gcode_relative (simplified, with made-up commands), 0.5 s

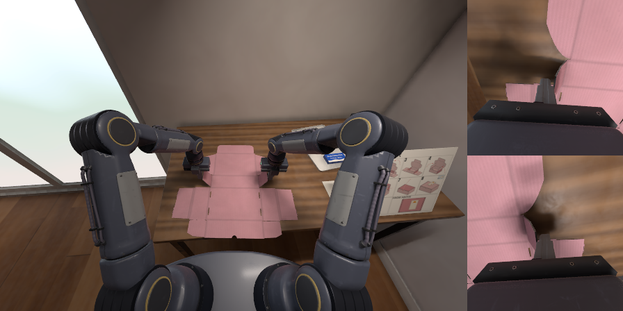R 505 -176 59, 0 0 -100, -2 -100 0, 0. L 510 161 59, 0 0 -100, -2 -100 0, 0. Base. Head 0 49. Camera 50 0 742, 65 0 -76, 0 -100 0

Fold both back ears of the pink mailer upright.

T1 G91 G1 X1.4 Y61.3 Z0.9
T2 G91 G1 X-1.0 Y-61.4 Z0.8
